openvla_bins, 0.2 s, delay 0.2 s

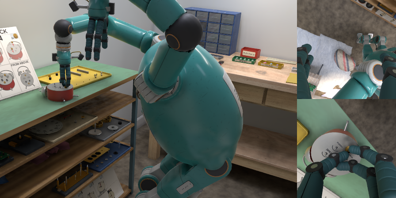R -359 -65 1482, -7 93 35, 37 35 -86, 0, tips 0 -4 142, 12 12 143, -12 -11 126. L -143 -144 1006, -6 93 36, 11 -35 93, 126, tips 0 75 145, 12 -74 147, -12 -74 147. Base. Camera 559, 6 -93 -36

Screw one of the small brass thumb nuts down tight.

129 128 129 122 206 158 0 128 128 128 128 128 128 128 128 128 128 128 128 128 128 128 255 128 128 128 128 128 128 128 128 128 128 128 128
